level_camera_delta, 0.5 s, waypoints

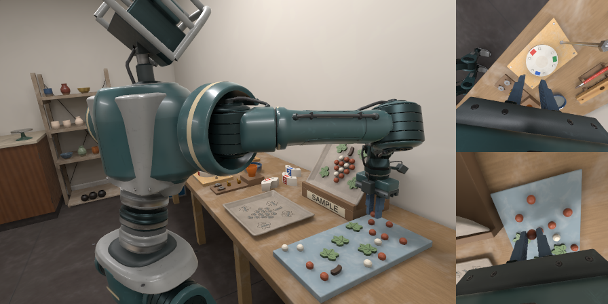R 420 444 754, 0 100 1, 41 1 -91, 19. L -160 306 1369, 1 100 0, 53 -1 85, 30. Base. Camera 528, -2 27 96, 100 8 0

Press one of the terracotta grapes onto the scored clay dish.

R321493575499500501497 L500500500 B500500500
